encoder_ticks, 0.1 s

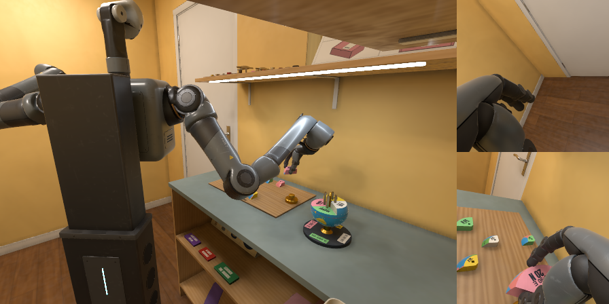R joints -25 29 62 111 82 -95 -31, 260 -583 180, 9 28 -96, 99 5 10, 70, tips 17 31 123, 27 82 125, 6 153 101, -16 86 121. L joints -30 75 55 131 84 -82 23, 416 444 397, 0 -1 -100, -100 -1 0, 96, tips 17 13 122, 29 -106 123, 6 -107 125, -18 -107 121. Torso joints 739. Base. Camera -666 -384 495, 97 7 -25, 6 -100 -1
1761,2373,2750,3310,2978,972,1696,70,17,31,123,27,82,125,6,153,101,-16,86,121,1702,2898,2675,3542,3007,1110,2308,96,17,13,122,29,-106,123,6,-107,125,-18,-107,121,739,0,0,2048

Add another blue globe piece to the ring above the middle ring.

1708,2362,2842,3295,3024,938,1669,56,18,38,122,27,76,124,6,153,101,-16,83,121,1702,2898,2676,3542,3007,1110,2308,96,17,13,122,29,-106,123,6,-107,125,-18,-107,121,739,0,0,2048
